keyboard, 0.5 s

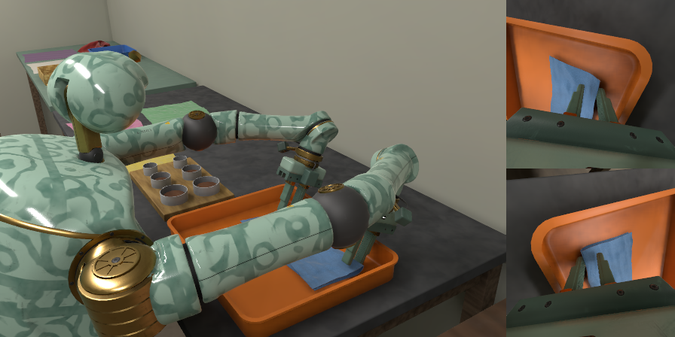R 185 578 804, -38 90 -21, -79 -44 -44, 23. L 63 576 1021, -38 90 -22, 79 44 43, 24. Base. Camera 606, -2 41 91, 100 4 0

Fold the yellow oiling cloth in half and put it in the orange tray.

R> d4 r11 w2 i1 l1 L> d3 r10 w2 l1
